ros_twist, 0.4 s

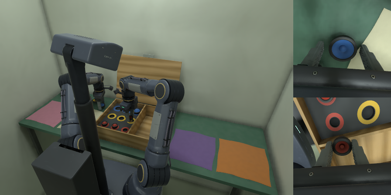R 365 40 158, 0 0 -100, 99 -17 0, 37. L 577 370 30, 0 0 -100, -97 -26 -1, 72. Base. Camera -417 -340 846, 79 28 -54, 34 -94 0

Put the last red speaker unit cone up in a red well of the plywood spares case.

right_twist: {linear: {x: -0.025, y: 0.061, z: -0.111}, angular: {x: 0.00, y: 0.00, z: 0.00}}
right_gripper: {position: 0.031}
left_twist: {linear: {x: 0.000, y: 0.000, z: 0.000}, angular: {x: 0.00, y: 0.00, z: 0.00}}
left_gripper: {position: 0.072}
cmd_vel: {linear: {x: 0.000, y: 0.000}, angular: {z: 0.000}}
